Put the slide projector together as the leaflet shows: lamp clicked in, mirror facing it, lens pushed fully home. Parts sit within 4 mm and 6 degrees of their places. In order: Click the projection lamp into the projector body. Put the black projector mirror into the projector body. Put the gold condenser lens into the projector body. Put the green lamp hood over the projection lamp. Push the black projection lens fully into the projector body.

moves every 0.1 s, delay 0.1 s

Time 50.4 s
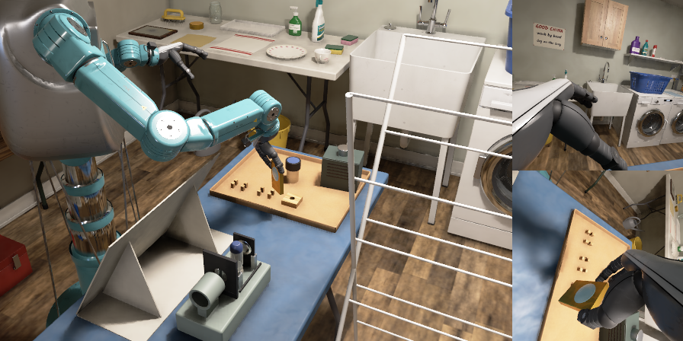C531 R519678557544588485466532588034t515514624i515581625m506544563e453625501 L459637651583554489469530410096t515512623i521394624m504394625e350652658

R502490475501519500500
R500490475501519500500
R500490475501520499500
R500491474501520499500
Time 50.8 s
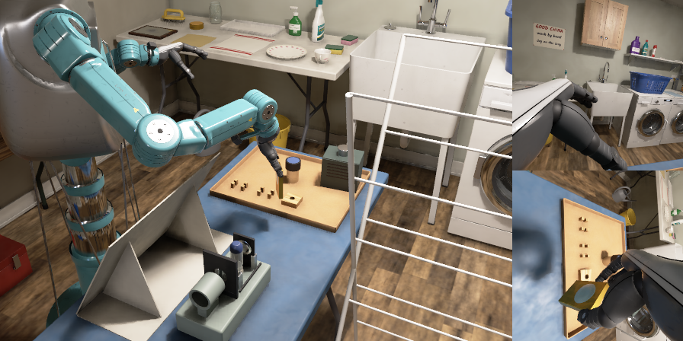C531 R519674546539588474492531595034t515514624i515581625m506544563e449623493 L459637651583554489469530410096t515512623i521394624m504394625e350652658

R500491474500520500500
R499491474500520500500
R499491475501520500500
R497491474501520500500t500513498m500501500
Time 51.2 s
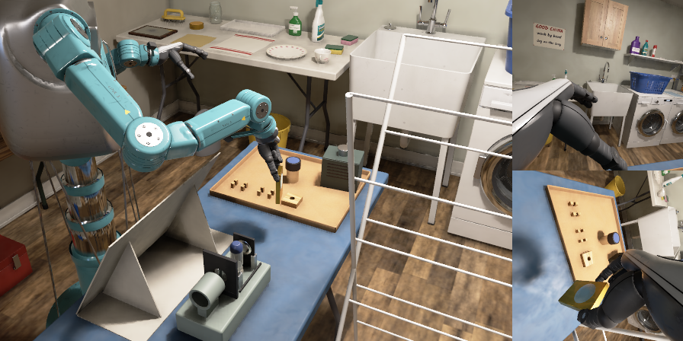C531 R519670534531588465521530593034t515514624i515581625m506544563e445621486 L459637651583554489469530410096t515512623i521394624m504394625e350652658

R496492474500520499500
R496492474500520499500
R495492474501520500500
R495492474501520500500
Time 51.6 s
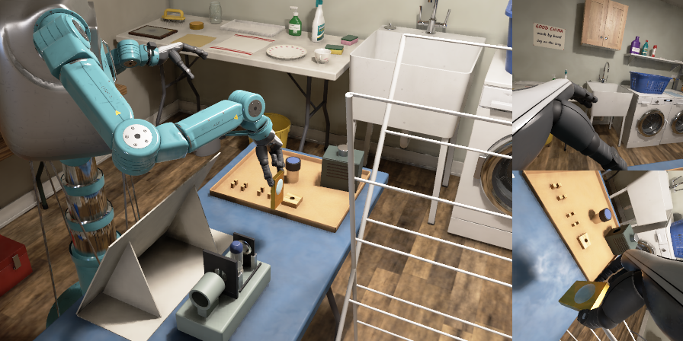C531 R517667523520589458547529583034t515514624i515581625m506545563e441619480 L459637651583554489469530410096t515512623i521394624m504394625e350652658

R495492474500520499500
R494493474500520499500
R493493474500520499500
R492494474500520500500
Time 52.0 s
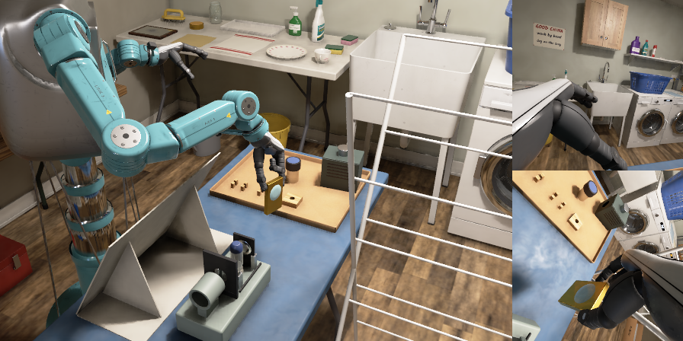C531 R514664512508589455569527567034t515514624i515581625m506545563e437617475 L459637651583554489469530410096t515512623i521394624m504394625e350652658

R491494474501520500500
R491494474501520499500
R491494474500520499500
R490495475500520500500
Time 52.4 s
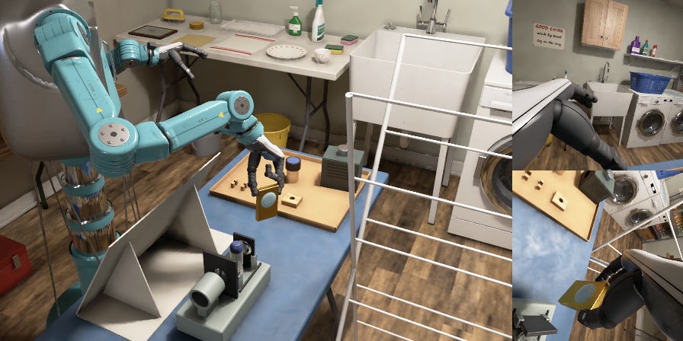C531 R510661501496590456586526544034t515514624i515581625m506545563e433613470 L459637651583554489469530410096t515512623i521394624m504394625e350652658

R490495475500520500500
R488496475500520500500
R487496475500520499500
R486496475500520499500
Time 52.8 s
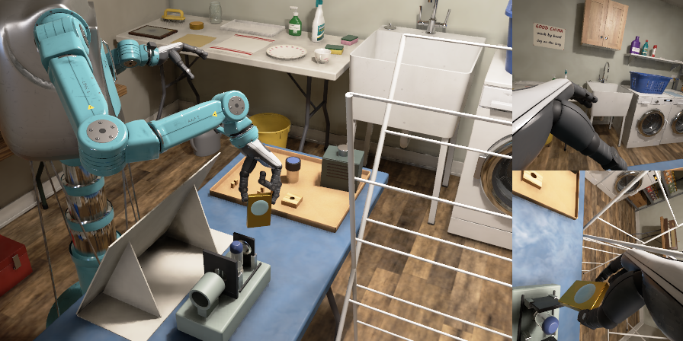C531 R505659491484590459595525517034t515514624i515581625m506545563e430610466 L459637651583554489469530410096t515512623i521394624m504394625e350652658

R486497476500520499500
R485497476501520499500
R484498477501520500500
R483499478500520500500
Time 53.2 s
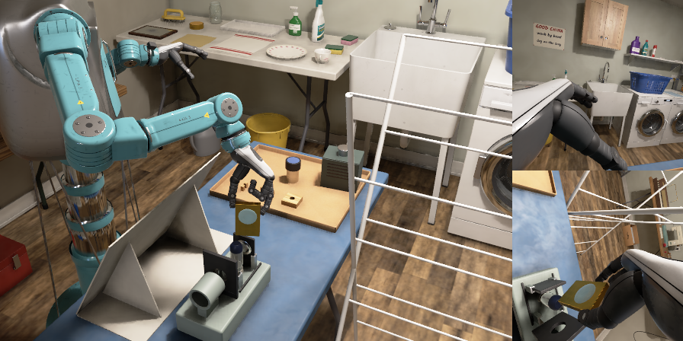C531 R499658481474591466597523489034t515514624i515581625m506545563e425605462 L459637651583554489469530410096t515512623i521394624m504394625e350652658

R482501479500519499500
R483506481500517499500
R485511483500515500500
R490522489500510500500
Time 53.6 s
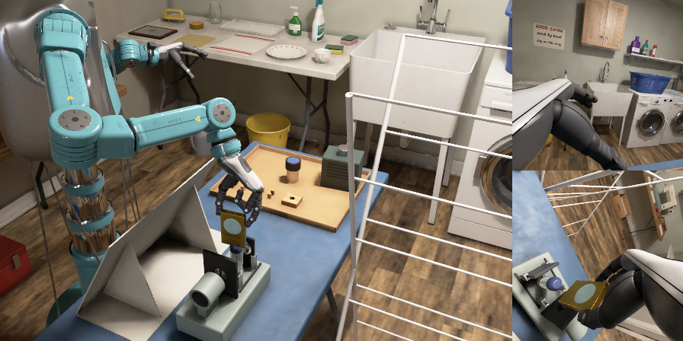C531 R491659472467591475590523464034t515514624i515581625m506545563e420602459 L459637651583554489469530410096t515512623i521394624m504394625e350652658

R495530495500505500500
R498531498
R500525500
R500514500499500500500
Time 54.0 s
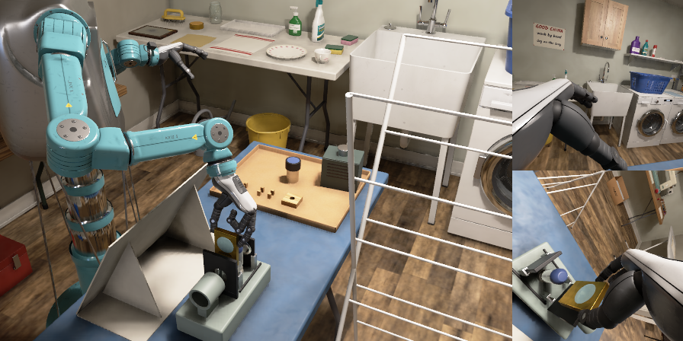C531 R488670469465591479586523455034t515514624i515581625m506545563e418608460 L459637651583554489469530410096t515512623i521394624m504394625e350652658

hold
R500500501
R500500501
hold
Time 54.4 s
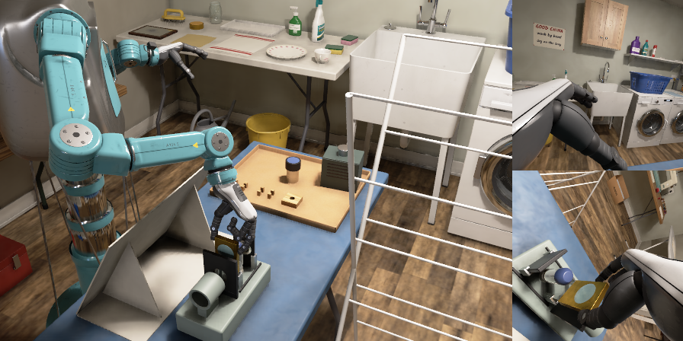C531 R488673469465591478586523455034t515514624i515581625m506545563e418610461 L459637651583554489469530410096t515512623i521394624m504394625e350652658

R500500501
R501501503
R501502504500499499500
R501503503
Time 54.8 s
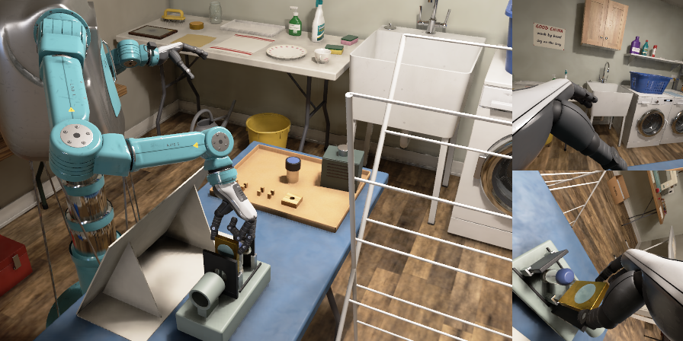C531 R488674470465591478586523455034t515514624i515581625m506545563e418610462 L459637651583554489469530410096t515512623i521394624m504394625e350652658

R500504502
R500505501
R500505501
R500505500
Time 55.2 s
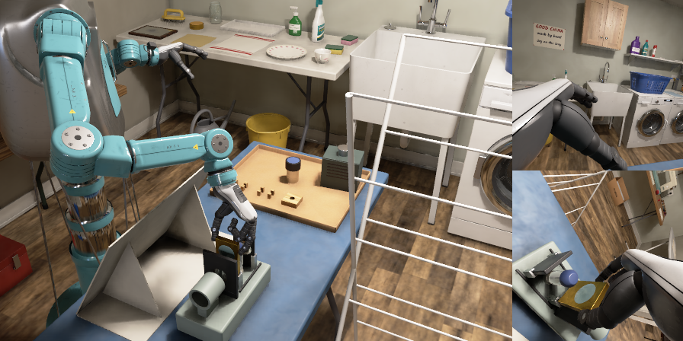C531 R488676471466591478587522455034t515514624i515581625m506545563e418612462 L459637651583554489469530410096t515512623i521394624m504394625e350652658

R500505500
R500505500
R500505500
R500505500
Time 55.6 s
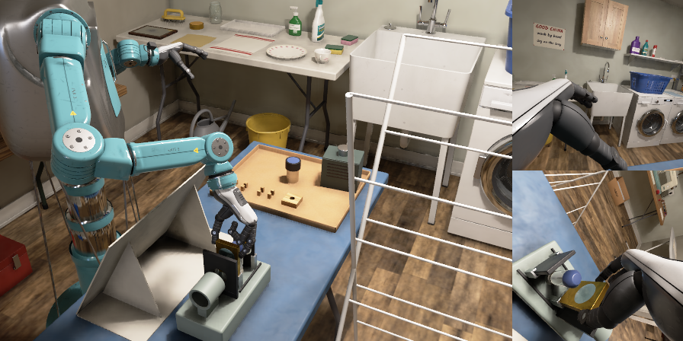C531 R488678471466591478587522455034t515514624i515581625m506545563e418613463 L459637651583554489469530410096t515512623i521394624m504394625e350652658

R500505500
R500505500
R500505500
R500505500
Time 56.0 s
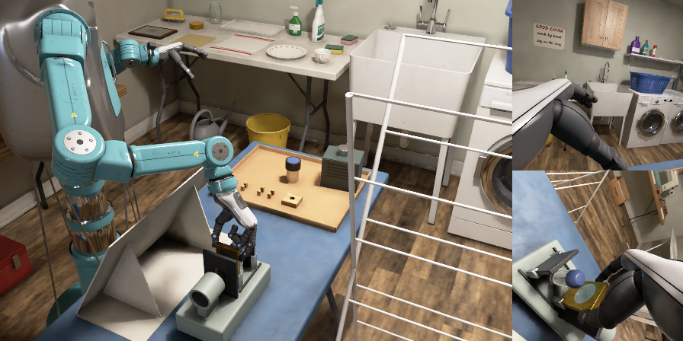C531 R488680471466591478587522455034t515514624i515581625m506545563e418614463 L459637651583554489469530410096t515512623i521394624m504394625e350652658

R500505500
R500505501
R500505501
R500505500
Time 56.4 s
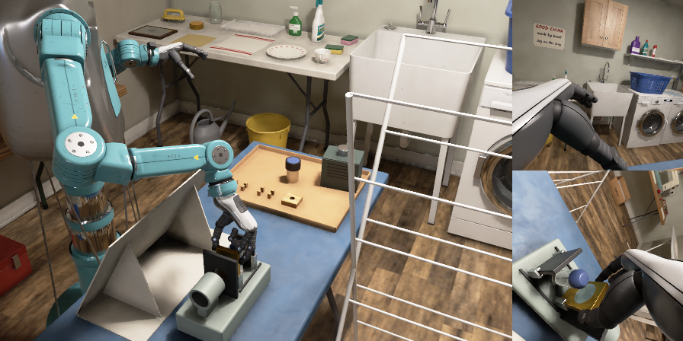C531 R488682471466591478587522455034t515514624i515581625m506545563e418616464 L459637651583554489469530410096t515512623i521394624m504394625e350652658

R500505500
R500505500
R500505500
R500506500
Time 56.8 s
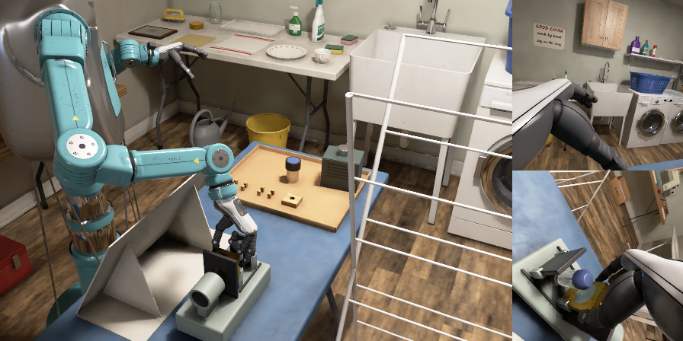C531 R488685471466591478587522455034t515514624i515581625m506545563e418617465 L459637651583554489469530410096t515512623i521394624m504394625e350652658

R500504500
R500502500
hold
hold
R500500500
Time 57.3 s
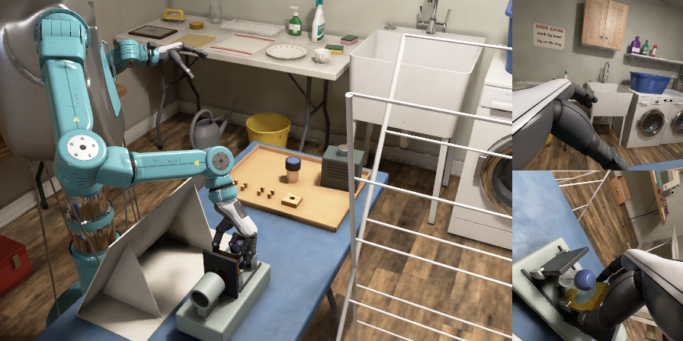C531 R489686471466591478587522455035t515513624i515580625m506545563e418618465 L459637651583554489469530410096t515512623i521394624m504394625e350652658

hold
hold
hold
R500500500
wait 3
Rt500510499i501491499
Rt500503500i500497500
Rt500499500i500501500
Rt500499500i500501500
Rt500498500i500502500
Rt500498500i500502500
Rt500494500i500506500m500499502
Ri500506500m500499506
Rt501496500m500498507
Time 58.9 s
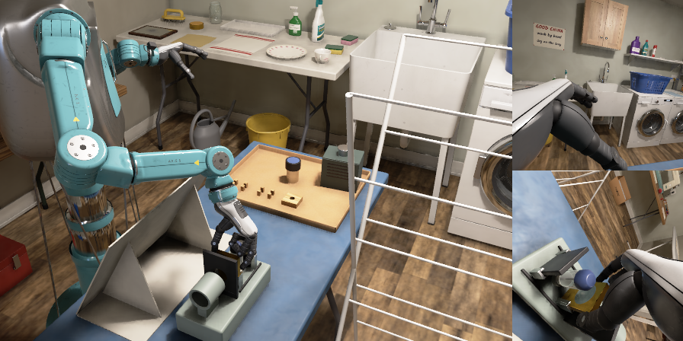C531 R489686471466591478587522455041t514508624i514585625m506545563e418618465 L459637651583554489469530410096t515512623i521394624m504394625e350652658

Rm500499507
R500498500m500500505
R500490500i501500500m500500504
R500481500
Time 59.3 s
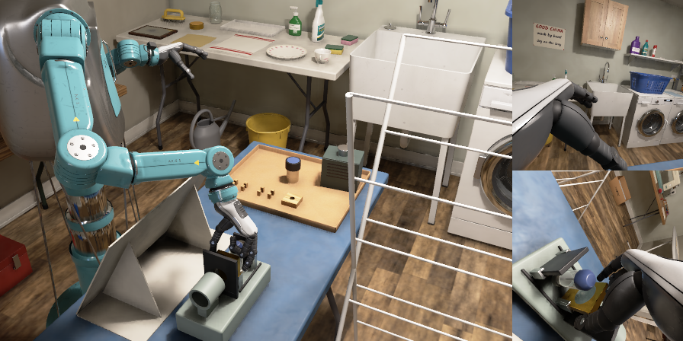C531 R489685471466591478587522455046t515504624i514589625m506543572e418617465 L459637651583554489469530410096t515512623i521394624m504394625e350652658

R499475500m500500501
R500475500
R500485500
R500495500
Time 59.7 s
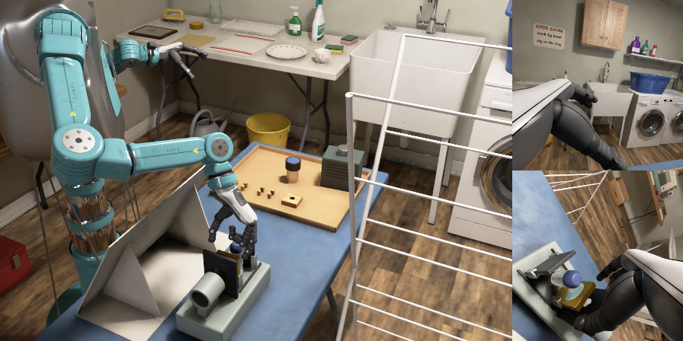C531 R488676471466591478587522455046t515504624i515589625m506543574e418612462 L459637651583554489469530410096t515512623i521394624m504394625e350652658

hold
hold
B501501500
B505505502
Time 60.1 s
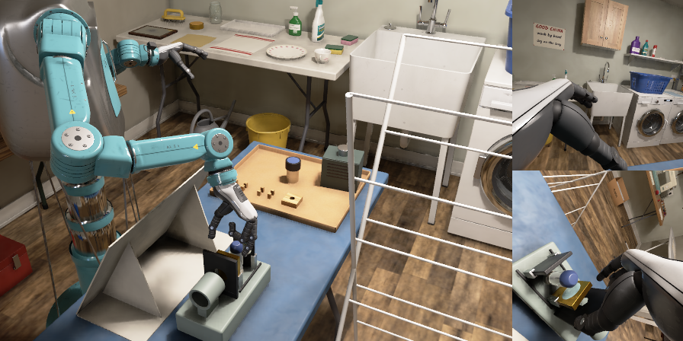C531 R488675471466591478587522455046t515504624i515589625m506543574e418612462 L459637651583554489469530410096t515512623i521394624m504394625e350652658

B513512506
B522520509
B531528512
B537534515
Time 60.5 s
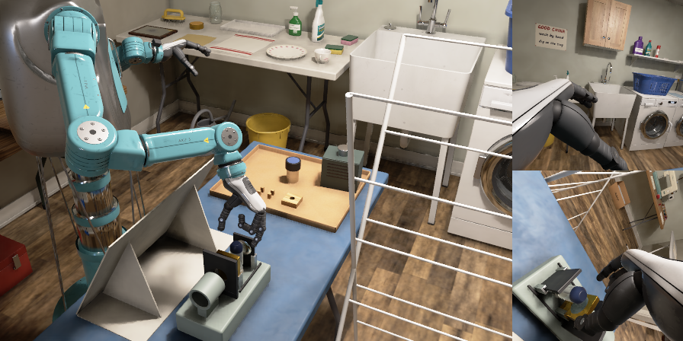C531 R495675481466591477588522457046t515504624i515589625m506543574e424612469 L462637660584554491470530409096t515512623i521394624m504394625e352652663

B542538517
B545542518
B546544519
B546543519
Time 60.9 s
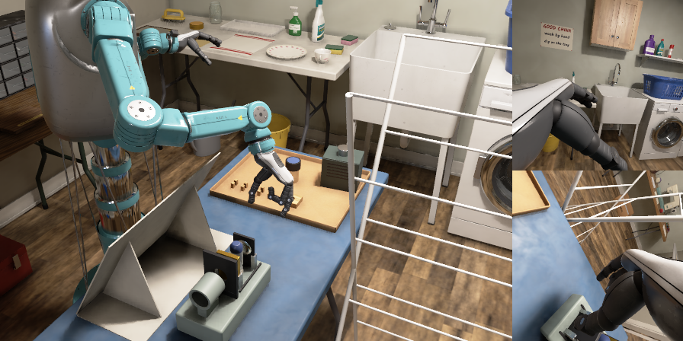C531 R514675510467591476590522462046t515504624i515589625m506543574e442612493 L471637687584554495475530408096t515512623i521394624m504394625e361652683

B545541519
B542538517
B536534515
B530528512
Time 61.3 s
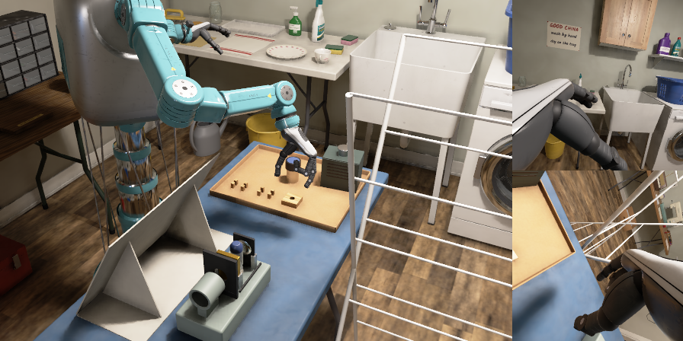C531 R531675541469591474592522467046t515504624i515589625m506543574e460612520 L479637716584554499480530407096t515512623i521394624m504394625e369652706

B522521509
B514513506
hold
hold
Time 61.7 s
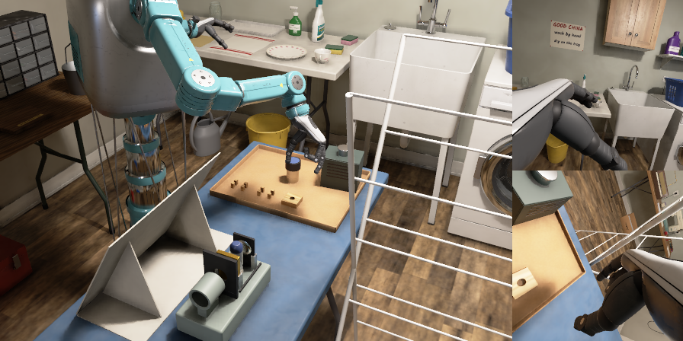C531 R538675555469591473593522469046t515504624i515589625m506543574e469612535 L481637729584554501483529406096t515512623i521394624m504394625e372652718

hold
hold
hold
hold
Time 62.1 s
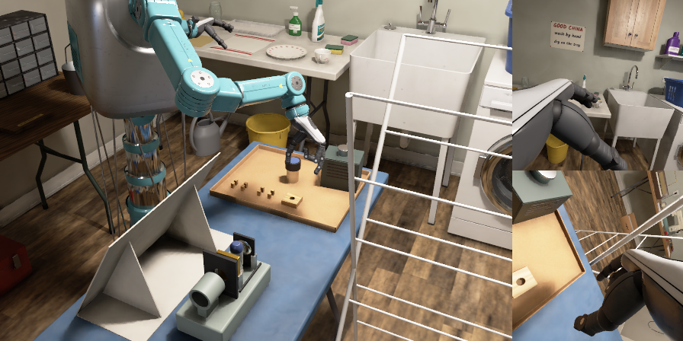C531 R538675554469591473593522469046t515504624i515589625m506543574e469612535 L481637728584554502483530406096t515512623i521394624m504394625e372652718

hold
hold
hold
R506500502500504498500t500504500i500497500
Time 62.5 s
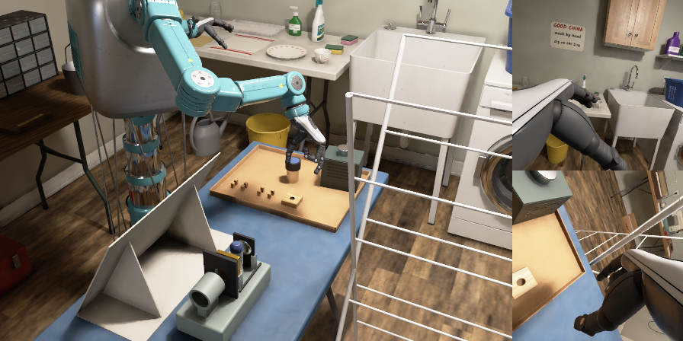C531 R538675555469591473593522469046t515504624i515589625m506543574e469612535 L481637728584554502483530406096t515512623i521394624m504394625e372652718

R513500504501508496500t500506500i500495500
R519500506502512494500t500506500i500495500
R524499507502515493500t500502500i500498500
R526499508502516492500t500507500i500493500m500500499
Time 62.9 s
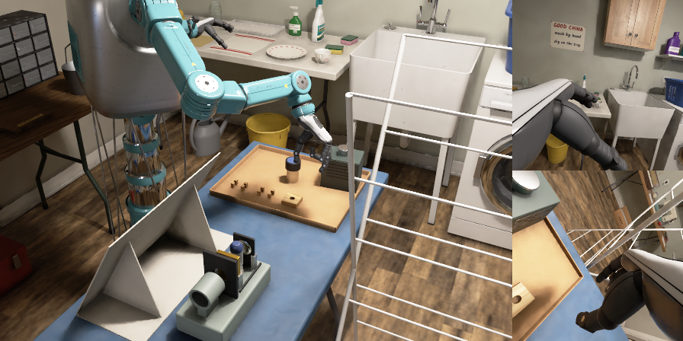C531 R544675556472594479589517457038t515510624i515584625m506543574e472616539 L481637728584554502483530406096t515512623i521394624m504394625e372652718

R526499510502516491500t500501500i500498500m500501500
R525499511502517491500t500506500i500494500m500500499
R525499512502517491500t500499500i500501500m500500501
R524499513501517491500
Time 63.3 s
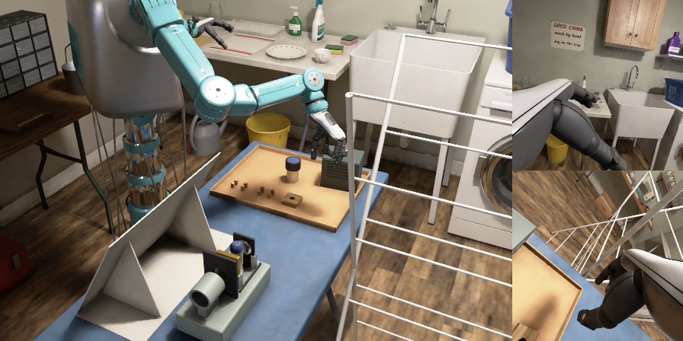C531 R555675561479597488577508437032t515514624i515579625m506544573e479623548 L481637728584554502483530406096t515512623i521394624m504394625e372652718

R523499514501516491500
R523499516502516491500
R522499517502517491500
R520499519502517491500
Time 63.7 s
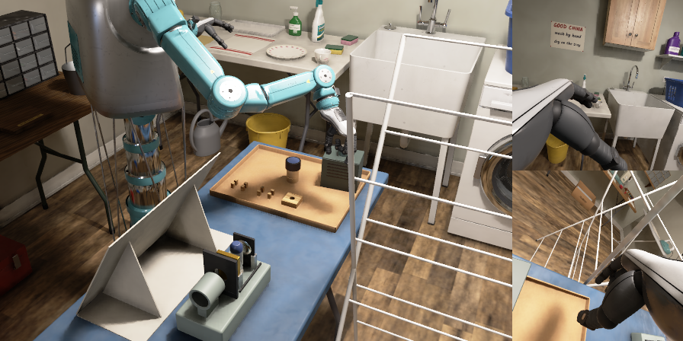C531 R565674567489599494561502420035t515512624i515581625m506543574e486627560 L481637728584554502483530406096t515512623i521394624m504394625e372652718

R519499520502516491500
R517499521502516491500
R515499523502517491500
R512499525502517491500
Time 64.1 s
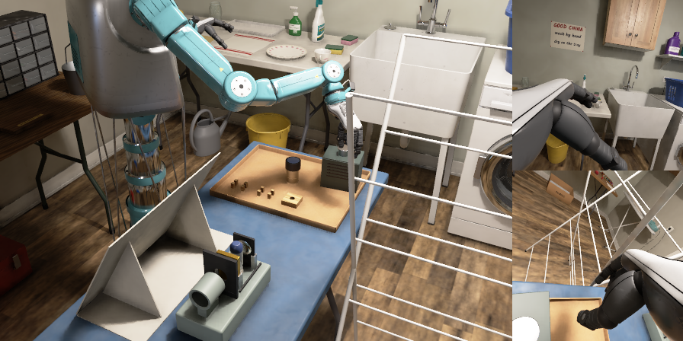C531 R573674576501600498539498408035t515512624i515581625m506543574e493628573 L481637728584554502483530406096t515512623i521394624m504394625e372652718

R508499526502517492500
R504499527501516492500
R499499528501516491500
R494500527502517491500
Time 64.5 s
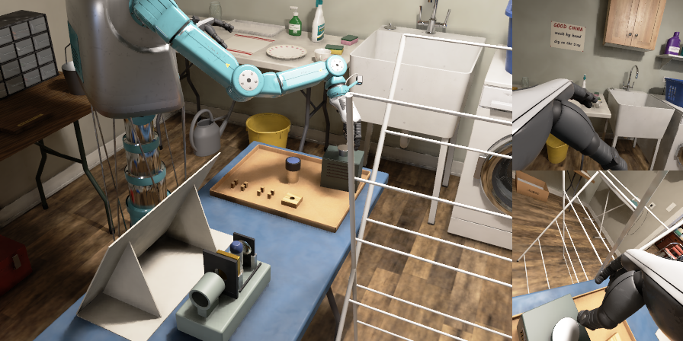C531 R577673587513599499516497401035t515512624i515581625m506543574e497627586 L481637728584554502483530406096t515512623i521394624m504394625e372652718

R489501525502517492500
R489506521502514493500
R491513515501510495500
R495517508501506497500
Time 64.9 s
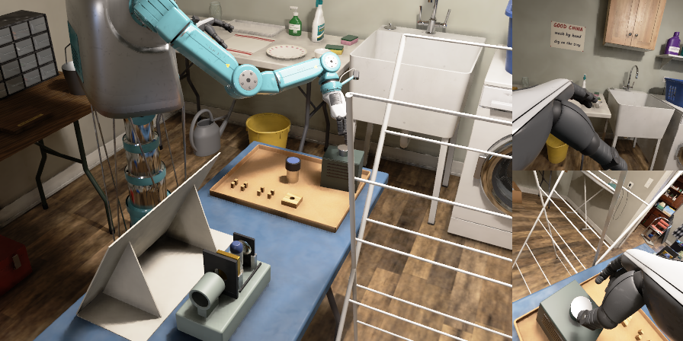C531 R573675597524597498493499400035t515512624i515581625m506543574e496630594 L481637728584554502483530406096t515512623i521394624m504394625e372652718

R499517504
R500512501
R500504500500500500500
hold
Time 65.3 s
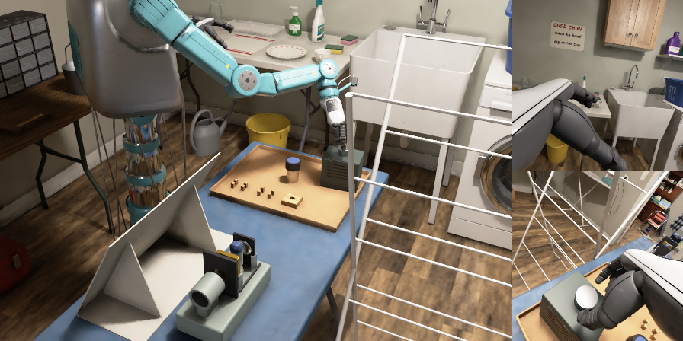C531 R573681598526597497490500401035t515512624i515581625m506543574e495631598 L481637728584554502483530406096t515512623i521394624m504394625e372652718

R500500500
hold
R502504499
R503510498500501500500
R504515497
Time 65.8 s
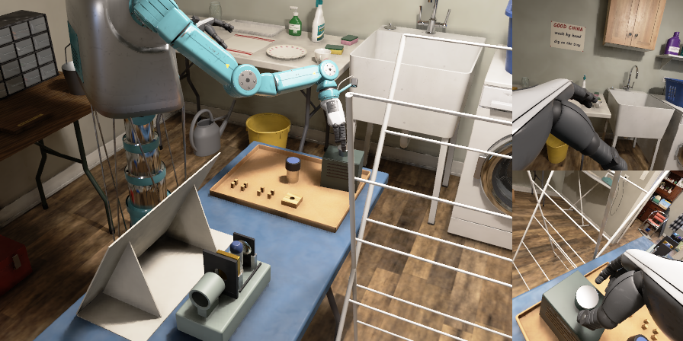C531 R573682598526597497490500401035t515512624i515581625m506543574e496630598 L481637728584554502483530406096t515512623i521394624m504394625e372652718

R504516498500501500500
R502513499
R501506500
hold
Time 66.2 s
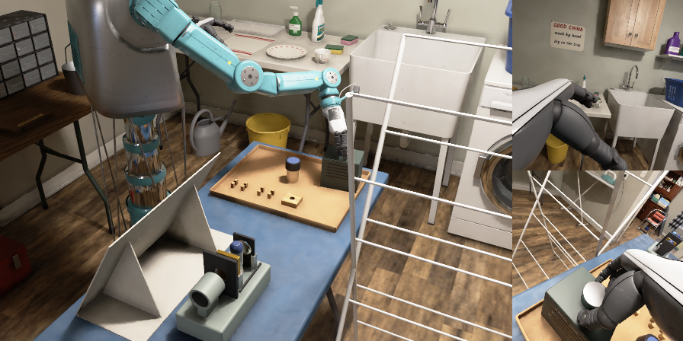C531 R575688597525597497488500401035t515512624i515581625m506543574e497628601 L481637728584554502483530406096t515512623i521394624m504394625e372652718

hold
Rt500505500i500495500
hold
Rt500505500i500495500
Rt500504500i500495500
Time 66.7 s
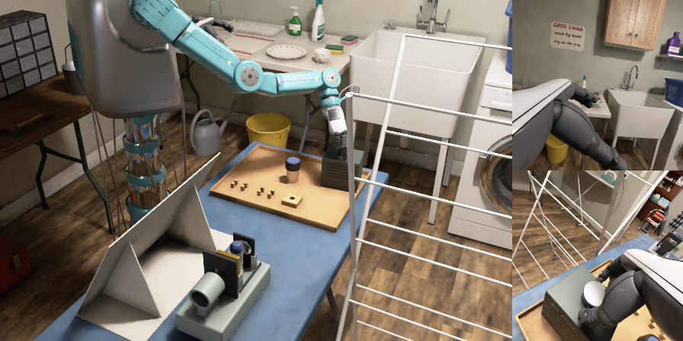C531 R575688597526597497488500401029t515516624i515577625m506543574e497628601 L481637728584554502483530406096t515512623i521394624m504394625e372652718

Rt500504500i500495500
Ri500495500
Rt500503500i500495500
Rt500504500i500495500
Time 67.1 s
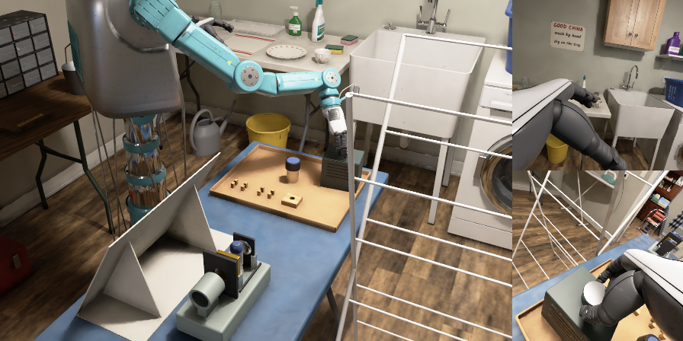C531 R575688597526597497488500401022t516520624i516571625m506543574e497628601 L481637728584554502483530406096t515512623i521394624m504394625e372652718

Ri500495500
Rt500499500i500499500
Rt500506499i501493498m500500499
Rt501514497i502486496m500500497
Rt501520495i502481494
Rm500500497
R500495500i502481494m500500497
R500487500m500500497
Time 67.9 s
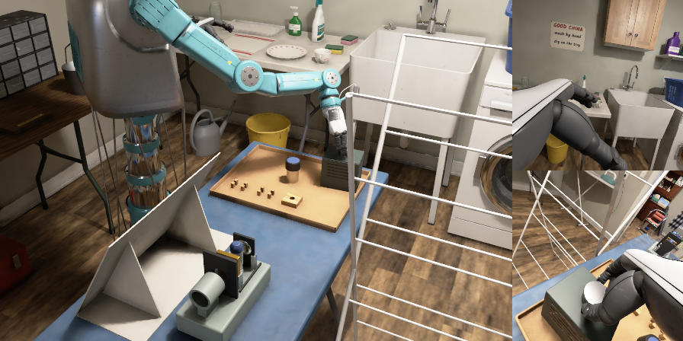C531 R575688597526597497488500401016t515524624i515567625m506544571e497628601 L481637728584554502483530406096t515512623i521394624m504394625e372652718

R500480500m500500497e501500491
R500478500
R500481500m500500497
hold
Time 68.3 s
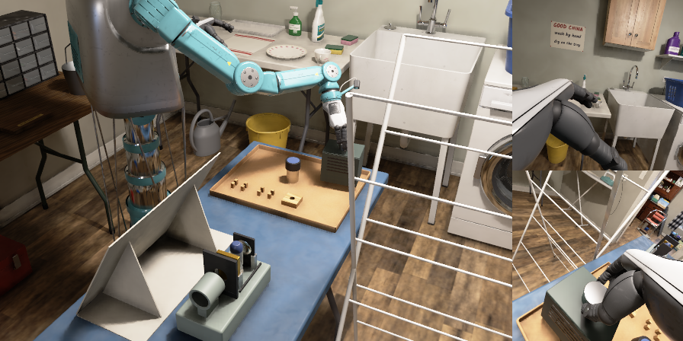C531 R574681597526597497488500401016t515524624i515567625m506544568e497629598 L481637728584554502483530406096t515512623i521394624m504394625e372652718

Rm500500497
hold
hold
R499491494500496500500m500501499
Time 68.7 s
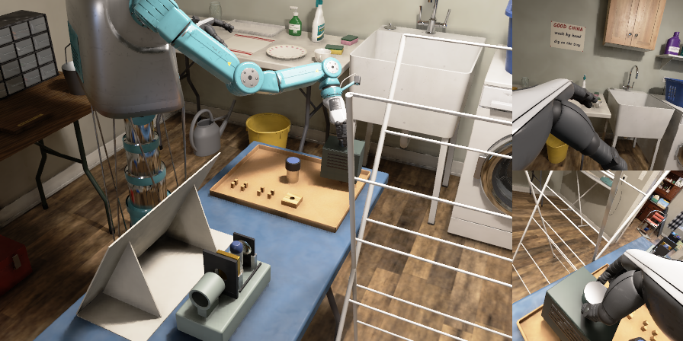C531 R575679597526597497488500401016t515524624i515567625m507544564e497629597 L481637728584554502483530406096t515512623i521394624m504394625e372652718

R498482486500492500500
R497474476500487500500
R496470470500483500500
R494468464500481500500
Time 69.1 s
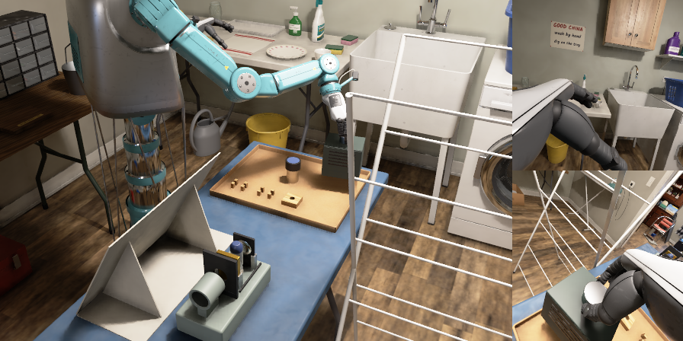C531 R574673592526597500499500400016t515524624i515567625m506545563e494631589 L481637728584554502483530406096t515512623i521394624m504394625e372652718

R493469462500481500500
R491471459500480500500e481492444
R488473457500480500500e477487442
R486474454500481499500
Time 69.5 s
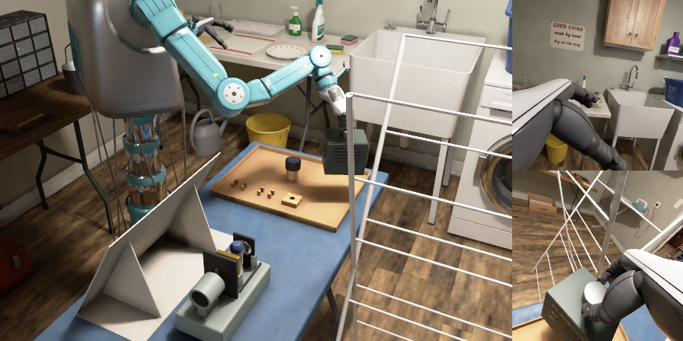C531 R571660576525597507527500404016t515524624i515567625m506545563e487631567 L481637728584554501483530406096t515512623i521394624m504394625e372652718

R484476453500481499500
R482478452500481500500
R480480452499481500500
R478482451499482500500
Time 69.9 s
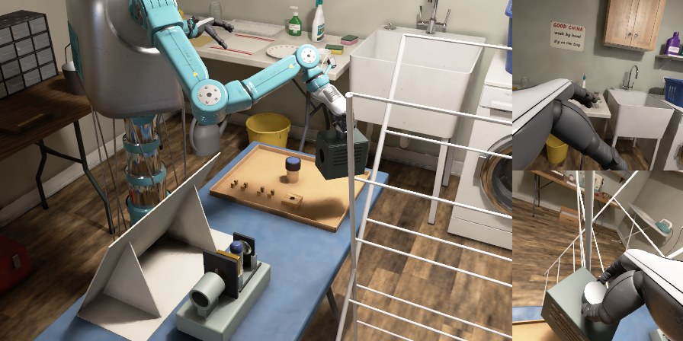C531 R564651557523596513553499415016t515524624i515567625m506545563e473623545 L481637728584554501483530406096t515512623i521394624m504394625e372652718

R476484450500483500500
R474486450500484500500
R472487450499485499500
R470489450499486499500
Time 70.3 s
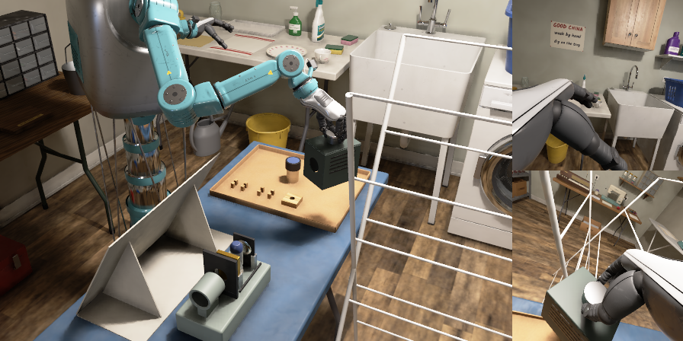C531 R554644537519596519573499431016t515524624i515567625m506545563e457620535 L481637728584554501483530406096t515512623i521394624m504394625e372652718

R468491451500487500500
R467493453500487500500
R466495454499487500500
R464496456499488500500
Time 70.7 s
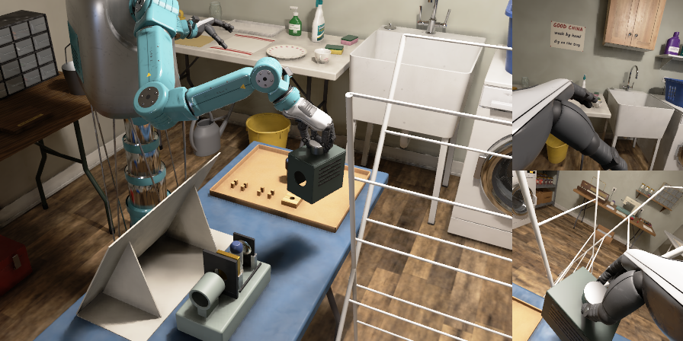C531 R540641517516596522585498447016t515524624i515567625m506545563e445620533 L481637728584554502483530406096t515512623i521394624m504394625e372652718

R462498457499489500500
R460499459499490500500
R459500460499491500500
R457501463500491501500
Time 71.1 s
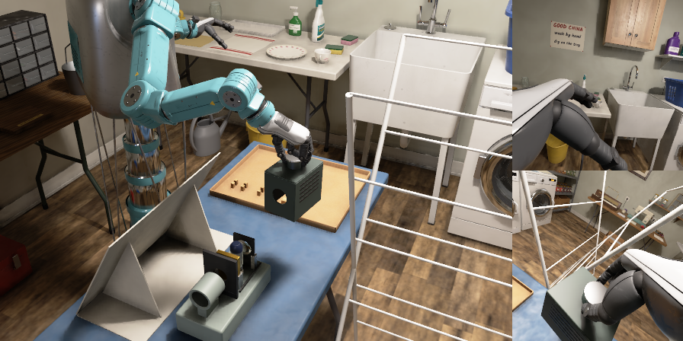C531 R524640499513596523592497462016t515524624i515567625m506545563e438618532 L481637728584554502483530406096t515512623i521394624m504394625e372652718

R456502465500492501500
R455504468499493500500
R455505472499494500500
R462506478499495501500
